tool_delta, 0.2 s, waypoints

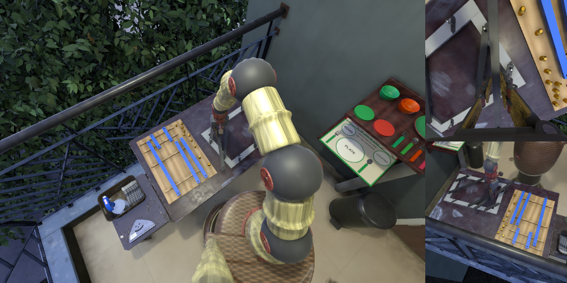R 37 969 513, -1 100 0, -99 0 -12, 20. Base. Camera 1682, 0 90 43, 100 0 0

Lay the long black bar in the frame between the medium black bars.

R480450498500500508493 B500500500
